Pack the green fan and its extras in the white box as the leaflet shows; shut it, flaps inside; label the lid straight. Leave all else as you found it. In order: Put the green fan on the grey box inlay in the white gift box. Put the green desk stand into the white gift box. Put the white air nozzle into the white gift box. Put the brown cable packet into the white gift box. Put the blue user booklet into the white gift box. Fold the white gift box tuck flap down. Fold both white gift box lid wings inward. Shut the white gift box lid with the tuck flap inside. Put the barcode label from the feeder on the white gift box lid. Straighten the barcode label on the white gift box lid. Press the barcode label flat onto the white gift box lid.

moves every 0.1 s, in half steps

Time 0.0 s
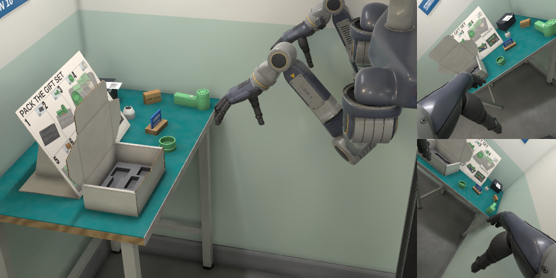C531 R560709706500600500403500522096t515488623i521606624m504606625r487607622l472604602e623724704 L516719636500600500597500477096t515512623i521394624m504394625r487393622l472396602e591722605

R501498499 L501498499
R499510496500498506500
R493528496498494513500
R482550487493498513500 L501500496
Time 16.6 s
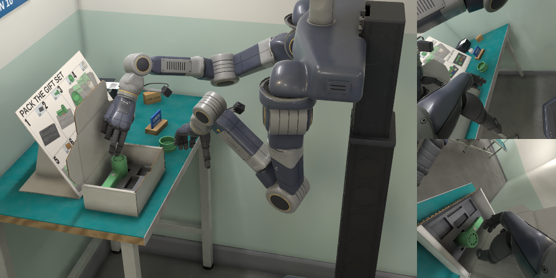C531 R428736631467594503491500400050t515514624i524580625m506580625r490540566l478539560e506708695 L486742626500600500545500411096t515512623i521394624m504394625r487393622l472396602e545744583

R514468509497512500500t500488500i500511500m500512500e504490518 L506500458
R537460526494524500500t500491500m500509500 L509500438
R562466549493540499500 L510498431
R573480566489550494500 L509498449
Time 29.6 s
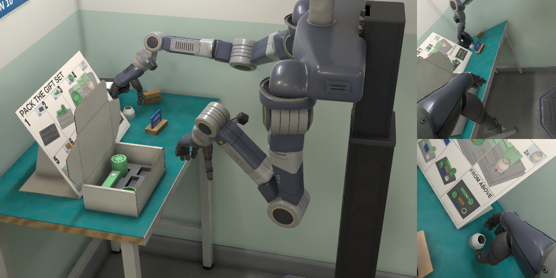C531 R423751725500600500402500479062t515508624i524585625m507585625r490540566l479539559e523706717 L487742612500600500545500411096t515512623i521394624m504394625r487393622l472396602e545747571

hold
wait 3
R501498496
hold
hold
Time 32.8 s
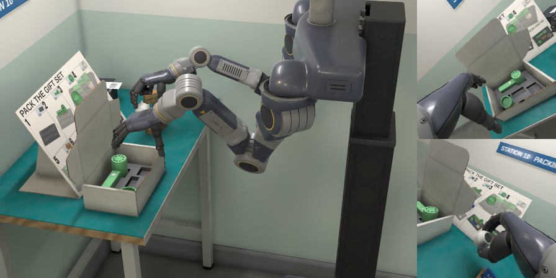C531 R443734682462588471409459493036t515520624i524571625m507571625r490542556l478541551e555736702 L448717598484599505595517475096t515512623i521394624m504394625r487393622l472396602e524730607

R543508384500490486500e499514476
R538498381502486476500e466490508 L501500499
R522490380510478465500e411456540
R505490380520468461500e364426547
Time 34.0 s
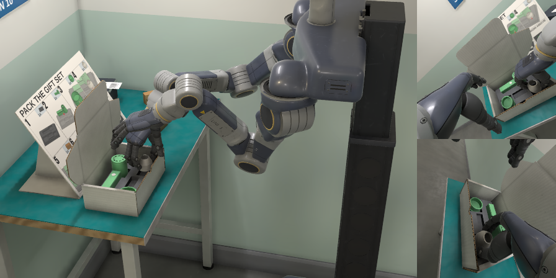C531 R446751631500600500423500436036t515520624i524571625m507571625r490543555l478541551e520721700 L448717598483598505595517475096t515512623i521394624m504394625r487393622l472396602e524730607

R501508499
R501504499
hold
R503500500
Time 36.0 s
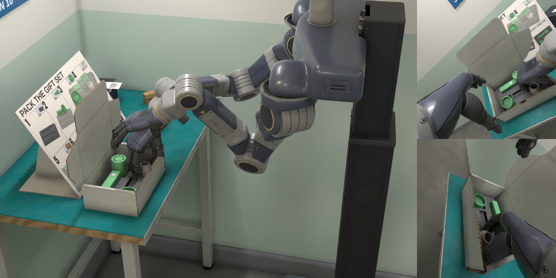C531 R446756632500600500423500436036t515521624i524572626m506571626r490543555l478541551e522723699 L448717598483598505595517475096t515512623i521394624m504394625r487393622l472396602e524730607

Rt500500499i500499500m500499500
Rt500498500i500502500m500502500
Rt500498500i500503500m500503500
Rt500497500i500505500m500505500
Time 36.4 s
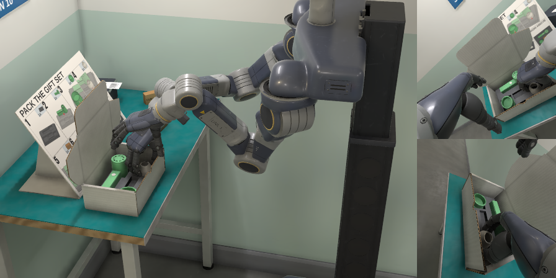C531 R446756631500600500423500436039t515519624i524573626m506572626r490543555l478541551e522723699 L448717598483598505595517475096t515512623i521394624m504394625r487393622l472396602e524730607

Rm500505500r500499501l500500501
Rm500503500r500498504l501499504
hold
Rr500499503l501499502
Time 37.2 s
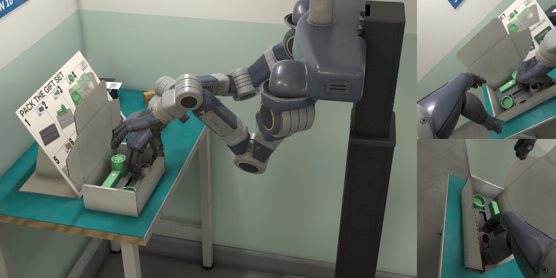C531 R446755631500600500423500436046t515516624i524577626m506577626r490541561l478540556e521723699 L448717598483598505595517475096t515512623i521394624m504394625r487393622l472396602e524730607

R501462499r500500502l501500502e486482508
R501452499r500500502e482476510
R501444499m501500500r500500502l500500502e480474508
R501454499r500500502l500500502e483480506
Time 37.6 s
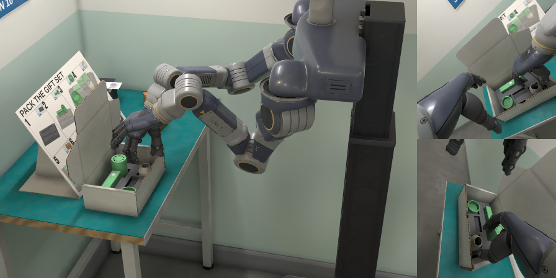C531 R446745632500600500423500436046t515516625i524577626m506577626r490541563l478540557e518718701 L448717598483598505595517475096t515512623i521394624m504394625r487393622l472396602e524730607

R503476500r500500502
hold
Rl501500501
R501500499r500499501
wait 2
R501500499
hold
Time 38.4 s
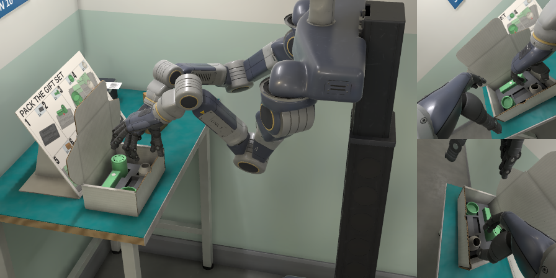C531 R446743632500600500423500436046t515516625i524577626m507577626r490540566l479540559e517717701 L448717598483598505595517475096t515512623i521394624m504394625r487393622l472396602e524730607

hold
R504480510499504501500t500501500i500499500m500499500 L497504480
R507462527500510503500 L492510458
R512462561500520506500 L486518432
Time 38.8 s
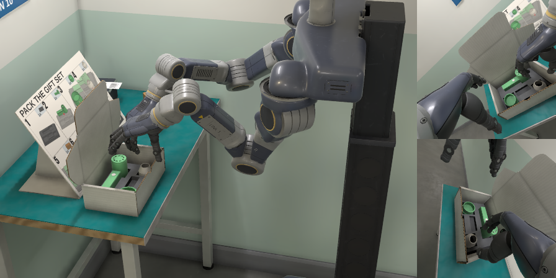C531 R446739634499600500421499439045t515517625i524577626m507577626r490540566l479540559e517717703 L447718593483599505595517475096t515512623i521394624m504394625r487393622l472396602e522730606

R521470592499530507500 L481524412
R520476609497538506500e562514540 L481526404e455500474
R513482613499542504500e558510536 L481526401e452498474
R508490616501546501500e551510526 L478526401e449496469
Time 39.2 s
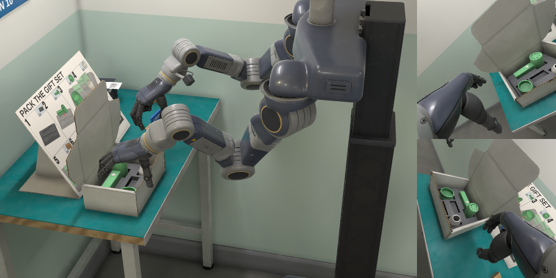C531 R450733661494600500406494466044t515517625i524576626m507576626r490540566l479540559e530720711 L442725570483599505595517475096t515512623i521394624m504394625r487393622l472396602e512731600

R502498616501548499500e542510517 L478528404e449496463
R498504615500548497500e535508513 L482524416e456496467
R495508615499550499500e528504512 L488518436
R494512616499550499500 L493508465
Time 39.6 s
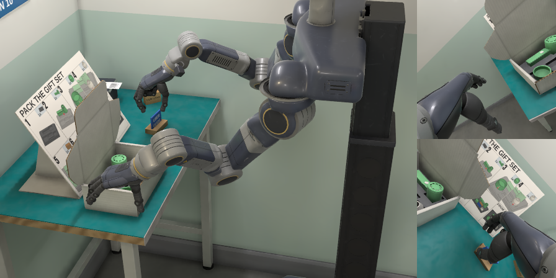C531 R449734683495600501400495499044t515517625i524576626m507576626r490540566l479540559e539722714 L438729555484599505595517475096t515512623i521394624m504394625r487393622l472396602e503730593

R491516616497550497500
R489518614499552499500
R488518613500554500500e504496504
R489518612501554504500e500494506
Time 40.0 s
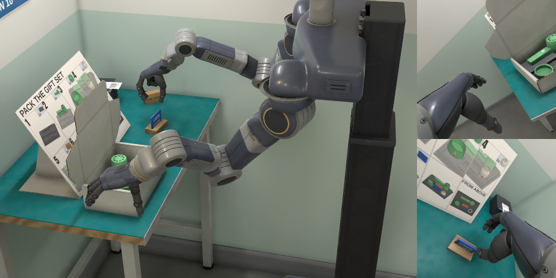C531 R446739712496600500410496543044t515517625i524576626m507576626r490540566l479540559e542722715 L438729554483599505595517475096t515512623i521394624m504394625r487393622l472396602e502729592

R488516613504554507500e496494504
R487518612507556507500e487494501
R487518609510556507500e480490500
R487520603511554509500e473488498
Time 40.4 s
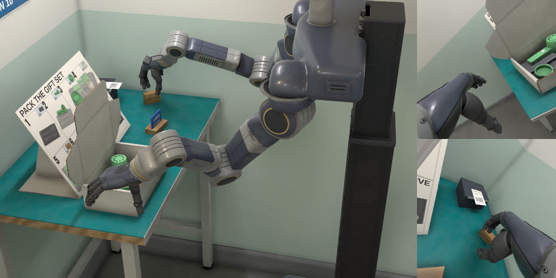C531 R443743738493599507436490576044t515517625i524576626m507576626r490540566l479540559e540721716 L438729554483598505595517475096t515512623i521394624m504394625r487393622l472396602e502730592

R487520595513548507500
R491524568511536506500
R495526541508522503500
R497516517504510501500
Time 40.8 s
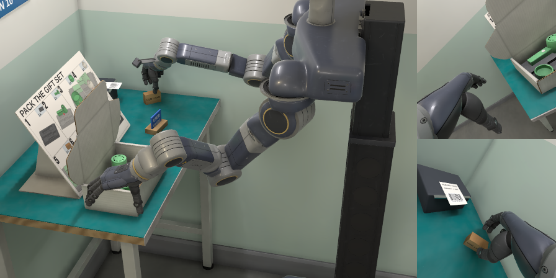C531 R441749752493599515456483588044t515517625i524576626m507576626r490540566l479540559e535719715 L438730554483599505595517475096t515512623i521394624m504394625r487393622l472396602e502730592

R499504501
hold
hold
R501498499
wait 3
R501496499
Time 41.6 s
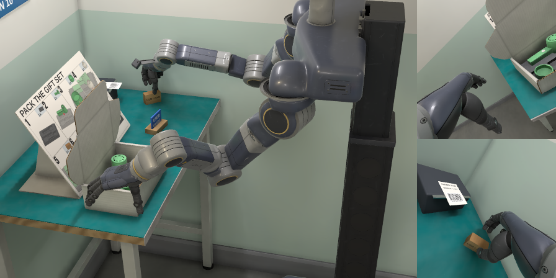C531 R441749752492599516456483588044t515517625i524576626m507576626r490540566l479540559e534719714 L438730554483599505595517475096t515512623i521394624m504394625r487393622l472396602e502730592

hold
hold
hold
R503518500t500509500i500491500m500491500
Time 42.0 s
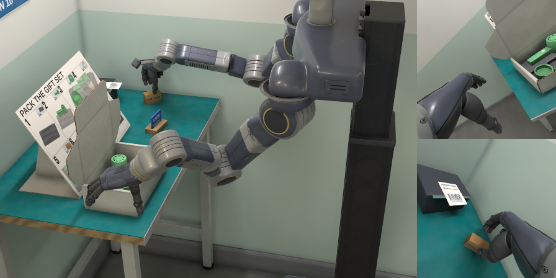C531 R441749752492598516456483588044t515517625i524576626m507576626r490540566l479540559e534719714 L438729554483599505595517475096t515512623i521394624m504394625r487393622l472396602e502730592

R504538501t500513500i500487500m500487500
R503538500t500513500i499487500m500487500
R501524499t500503499i499498499m500498499
R501512499t501505498i499497499m500497498r500500499l500500499
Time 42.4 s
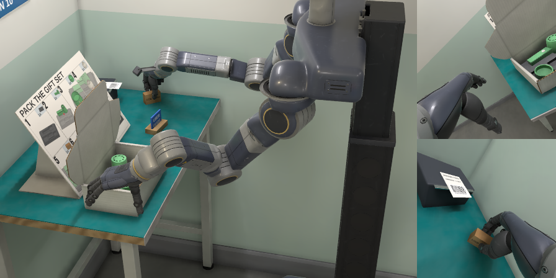C531 R441757752492599515456483588023t515528625i523565625m507565625r490540566l479540559e535722713 L438729554483598505595517475096t515512623i521394624m504394625r487393622l472396602e502730592

Rt501510497i499495498m499496498r500500497l500500497
R501502499t501511497i500493498m499494498
Ri500494499r500500497
Rr500500497l501501498
Rl501501498
Rr500500497l501501498
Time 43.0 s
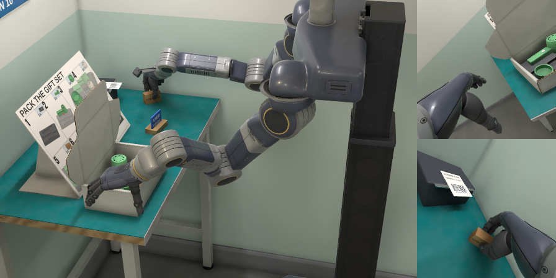C531 R441757752492598516456483588020t515529624i524564625m506564625r490540561l479540555e535722712 L438729554483598505595517475096t515512623i521394624m504394625r487393622l472396602e502730592

Rr500501497l500500498
R501496499
R501476493r500501497l500500498
R502452482503496500500e499488510
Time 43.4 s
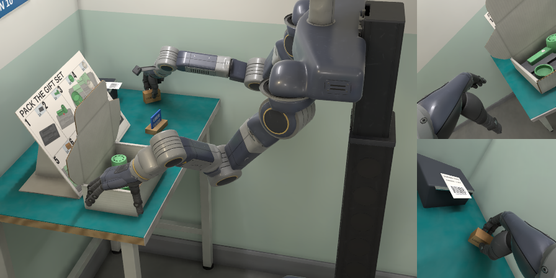C531 R441754751492598516456483588020t515529624i524564625m506564625r490541557l478541553e535721713 L438730554483599505595517475096t515512623i521394624m504394625r487393622l472396602e502730592

R503436449506490500500e503492509
R503436415506486500500r500501499l500501499e501502499
R504448393508482500500e496508490
R502462383508480500500e493510484
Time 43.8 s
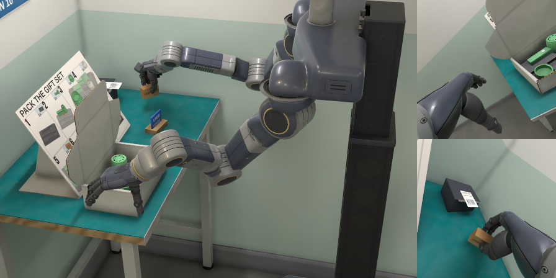C531 R441743736490598520448478582020t515529624i524564625m506564625r490542556l478541551e536722713 L438729554483598505595517475096t515512623i521394624m504394625r487393622l472396602e502730592

R501472378507480501500e487510482
R501476378507480501500e482508481
R504478378507480501500e476506479
R504478378507482501500e470502476
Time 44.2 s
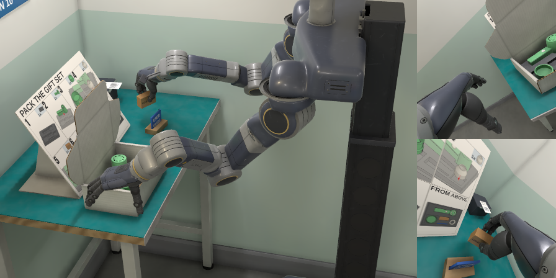C531 R442736706485596524435472571020t515529624i524564625m506564625r490542556l478542551e533724709 L438730554483599505595517475096t515512623i521394624m504394625r487393622l472396602e502730592

R504480378504482501500e466500474
R502482380504480501500e462498473
R501484381503480503500e459496470
R501484381503480503500e458492466
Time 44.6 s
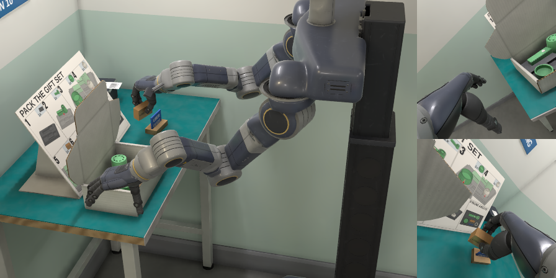C531 R441733680479595525426469560020t515529624i524564625m506564625r490542556l478542551e525724703 L438730554483599505595517475096t515512623i521394624m504394625r487393622l472396602e502730592

R502484380500478503500e456492462
R504484381497478503500e456490459
R502486383494478503500e458490454
R499488383493478501500e459488453
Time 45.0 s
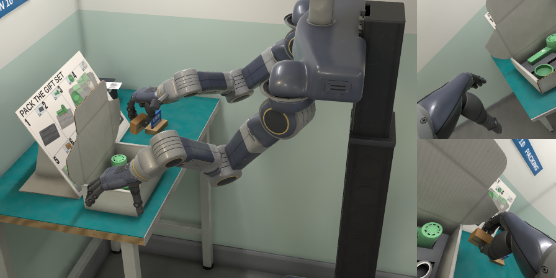C531 R441730653474595519418468547020t515529624i524564625m506564625r490542556l478542551e516722694 L438730554483599505595517475096t515512623i521394624m504394625r487393622l472396602e502730592

R498494384489478500500e464490452
R495502387487476499500e472494452
R492524392486478497500t500510498i499494498m500496499r499501499e482500453
R489548404489480494500e489506457
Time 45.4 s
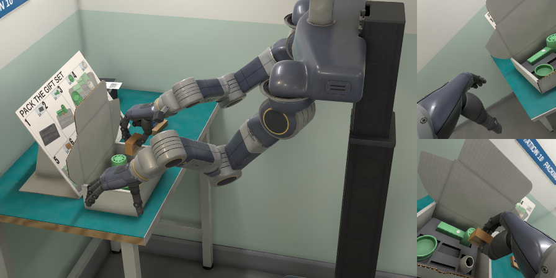C531 R440733628474596506410474535020t514529624i524563625m506564625r490543556l478542551e509720683 L438730554483598505595517475096t515512623i521394624m504394625r487393622l472396602e502730592

R489566426494484491500e497510466
R489572452499486487500e502508476
R492558474501488487500e501504490
R496536490501490490500
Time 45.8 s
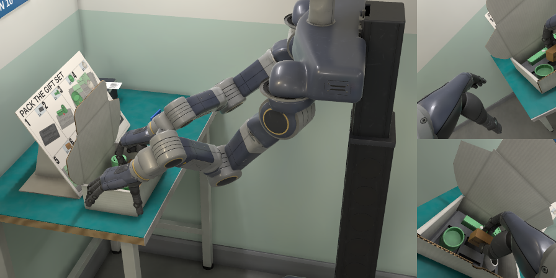C531 R437747618483598503405482526020t514529624i524563625m506564625r489543556l478542551e508721677 L438730554483599505595517475096t515512623i521394624m504394625r487393622l472396602e502730592

R500520500500494494500
R503512503
R503506503 L503498500
R501502501
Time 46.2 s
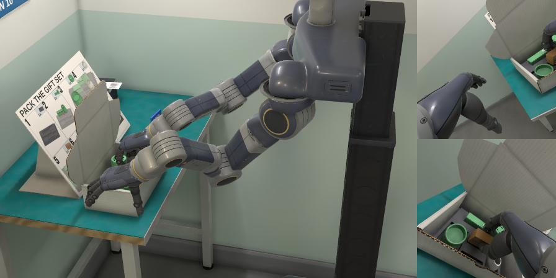C531 R438749618484599503404484524020t514529624i524563625m506564625r489543556l478542551e509722677 L438730554483599505595517475096t515512623i521394624m504394625r487393622l472396602e502730592

R501502501
hold
hold
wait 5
R503500503
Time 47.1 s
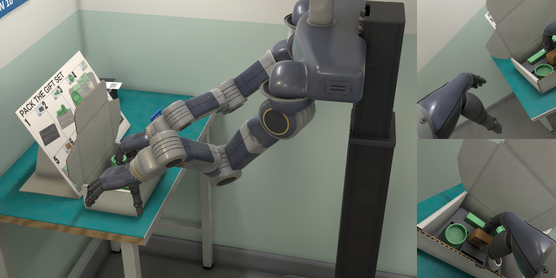C531 R437750618484599503404484525020t514529624i524563625m506564625r489543556l478542551e509722677 L438730554483599505595517475096t515512623i521394624m504394625r487393622l472396602e502730592

Rt502511497
R501498501
hold
hold
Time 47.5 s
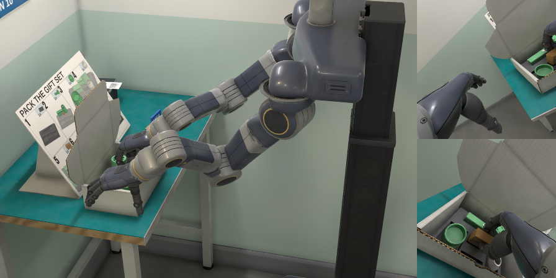C531 R437750618484599503404484525020t514529624i524563625m506564625r489543556l478542551e509722677 L438730554483599505595517475096t515512623i521394624m504394625r487393622l472396602e502730592

R501500501500506500500
R503502503500510500500
R501502501500508500500
R501504501
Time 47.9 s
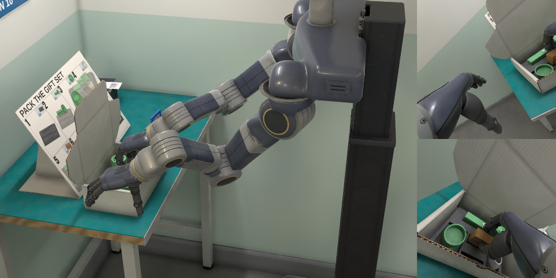C531 R437750619485599504406484530020t514529624i524563625m506564625r489543556l478542551e509722676 L438730554483599505595517475096t515512623i521394624m504394625r487393622l472396602e502730592

R503504500
R503506500
R503506500
R501508501
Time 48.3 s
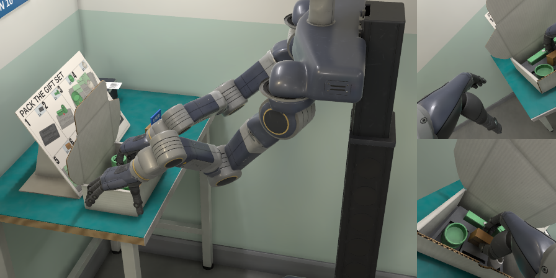C531 R437752618485599504406484530020t514529624i524563625m506564625r489543556l478542551e509723675 L438730554483599505595517475096t515512623i521394624m504394625r487393622l472396602e502730592

R501510501
R503510500
R503508500
R503506500
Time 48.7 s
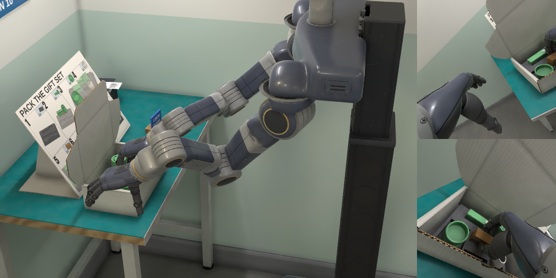C531 R437754618485599504406484530020t514529624i524563625m506564625r489543556l478542551e510724675 L438730554483599505595517475096t515512623i521394624m504394625r487393622l472396602e502730592

hold
R501500501
hold
Rt502510498
Rt501505499i499498499m500498499
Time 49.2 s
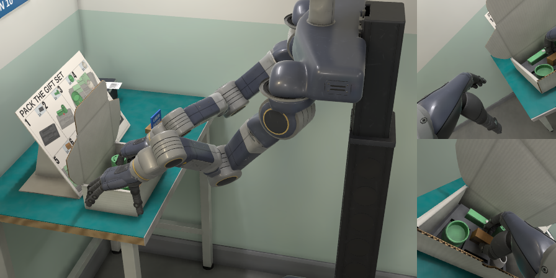C531 R437755619485599504406484530020t515529624i524563625m506564625r489543556l478542551e510724676 L438730554483599505595517475096t515512623i521394624m504394625r487393622l472396602e502730592

Rt500499500i500501500m500501500
Rt500499500i500502500m500502500
Rt500497500i500503500m500503500
Ri500502500
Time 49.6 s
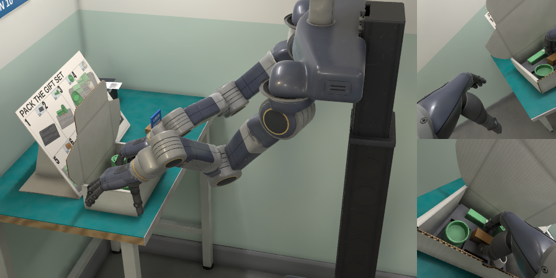C531 R437755619485599504406484530025t514526624i524566625m506567625r489543556l478542551e510724676 L438730554483599505595517475096t515512623i521394624m504394625r487393622l472396602e502730592

Rr500500501
Ri500501500r500499504l501498502
Rr500499503l500499503
R503494500r500498506l501498506
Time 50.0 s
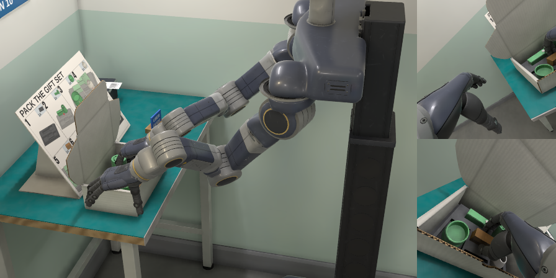C531 R437755619485599504406484530027t514525624i524567625m506568625r490542559l478540553e510724676 L438730554483599505595517475096t515512623i521394624m504394625r487393622l472396602e502730592

R503486500r500499504
R503474500l500500503
R503462500r500500502l500500502
R501450501r500500502
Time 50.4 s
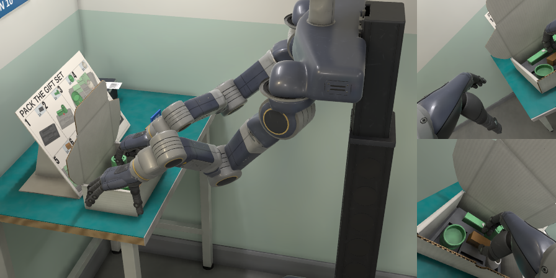C531 R438748619485599504406484530027t514525624i524568625m506568625r490541563l478539558e509723675 L438730554483599505595517475096t515512623i521394624m504394625r487393622l472396602e502730592

R501442501r500500502e477474500
R503456500t501500500r500500502l501500501
R501480501
hold
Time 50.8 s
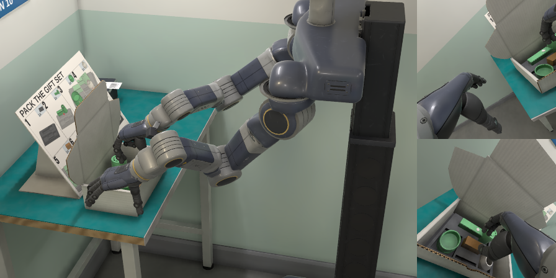C531 R437741619485599504406484530027t515525624i524568625m506568625r490541565l479539559e506719675 L438730554483599505595517475096t515512623i521394624m504394625r487393622l472396602e502730592

hold
R503496503t500501500
R506482511496504501500t500504499i500499500m500499500
R510466527493506501500t500508498i500497499m500497499r500500498l500500498
R519470562493508501500t500502500i500499500m500499500r500499500l500499500
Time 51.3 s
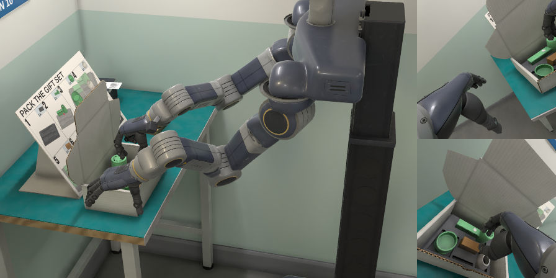C531 R438737621484599502407485532023t515529624i524566625m506567625r490541565l479539559e506719677 L438730553483599505595517475096t515512623i521394624m504394625r487393622l472396602e502730592

R529480598494506497500t500504500i500499500m500498500r500500499l500500499e538518564
R532484615500502492500t500496501i500501501m500501501r500500502l500500501e541514572
R530488616506500486500r500500501e538506567
R522496616506498486500e543506561
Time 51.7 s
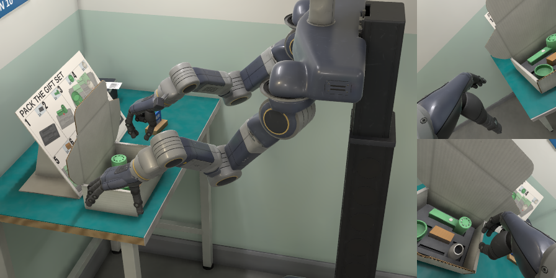C531 R444734641488599501407489535022t515530624i524566625m506566625r490540565l478539559e515722692 L438730554483599505595517475096t515512623i521394624m504394625r487393622l472396602e502730592

R515502617504498490500e551510557
R512506617500500494500e556514551
R508508619499502496500e561514544
R506512620497504497500e559512537
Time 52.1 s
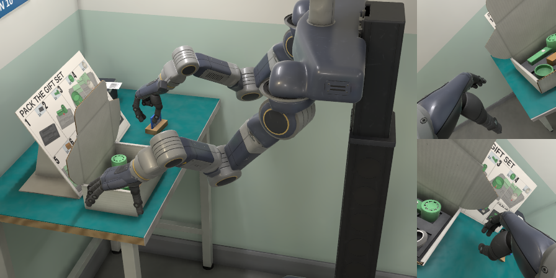C531 R447735667495600502406494534024t515527624i524567626m506566625r490540566l478539559e527725703 L438730554483599505595517475096t515512623i521394624m504394625r487393622l472396602e502730592

R505514619496504499500e558510533
R505516613493504499500e552508524
R504518603492506500500e544506519
R504524578492506500500
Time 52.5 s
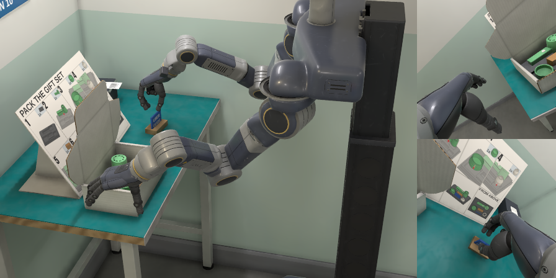C531 R448739696496600497407498538025t515527624i524567626m506566625r490540566l478539559e539727709 L438729554483598505595517475096t515512623i521394624m504394625r487393622l472396602e502730592

R504526550492506500500
R503518523494504500500
hold
hold
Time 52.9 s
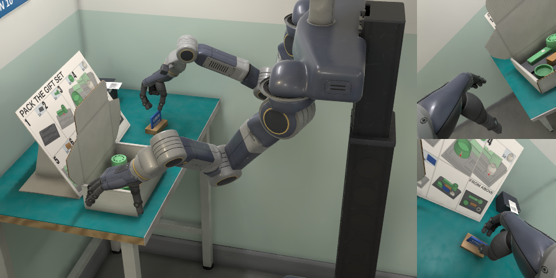C531 R448743703496600492408500540025t515527624i524567626m506567625r490540566l478539559e542729709 L438729554483599505595517475096t515512623i521394624m504394625r487393622l472396602e502730592

hold
hold
hold
R501498496
hold
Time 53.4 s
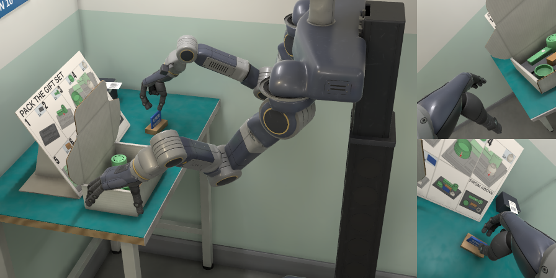C531 R448743702496600492408500540025t515527624i524567626m506567625r490540566l478539559e542729709 L438729554483599505595517475096t515512623i521394624m504394625r487393622l472396602e502730592

hold
hold
R500520500t500505500i500494500m500495500
R499540499
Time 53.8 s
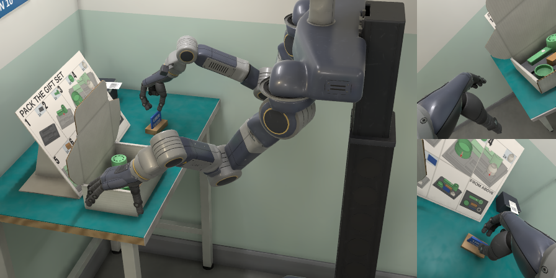C531 R448745702496600492408500540023t515528624i524565626m506566626r490540566l478539559e543729708 L438729554483598505595517475096t515512623i521394624m504394625r487393622l472396602e502730592

R499538499i500494500m500495500
R501524499t500504500i500494500m500495500
R503512500t500504500i500494500m500495500
R503504500i500494500m500494500
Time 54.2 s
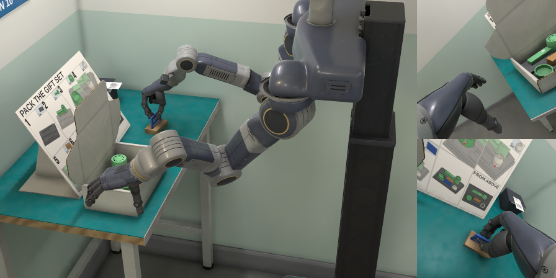C531 R447751702496600492408500540009t515534624i524557626m506559626r490540566l478539559e545732706 L438730554483599505595517475096t515512623i521394624m504394625r487393622l472396602e502730592

Rt500504500i500494500m500494500
R501498499t500504500i500495499m500494499
Rt500502500i500497499
Rt500504499i499497499m500499499
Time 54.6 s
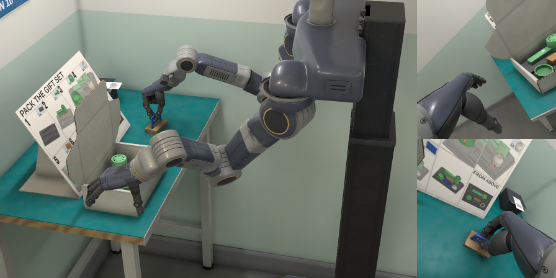C531 R447751702496600492408500540002t515535625i524553626m506553626r490540566l478539559e545732706 L438730554483599505595517475096t515512623i521394624m504394625r487393622l472396602e502730592

Rt501509497i499496498m500498498r500501498l501501498
Rt501512496i498494498m499496498r500500497
R501496499m499495498r500500497l501501497
R501484499i498493498m499494498r500500497
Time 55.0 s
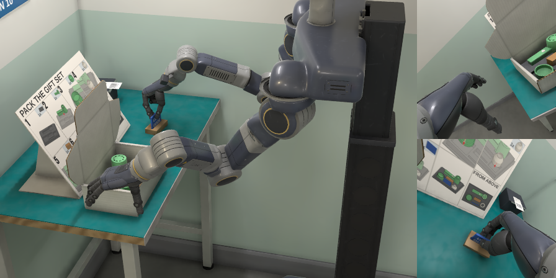C531 R447751702496600492408500540001t515537624i524553626m506553625r490540563l479540557e545732706 L438730554483599505595517475096t515512623i521394624m504394625r487393622l472396602e502730592

R501470499r500500497l500500498
R501464499t501511496r500500497l500500498
R501466496
R500466486r500501497l500501498
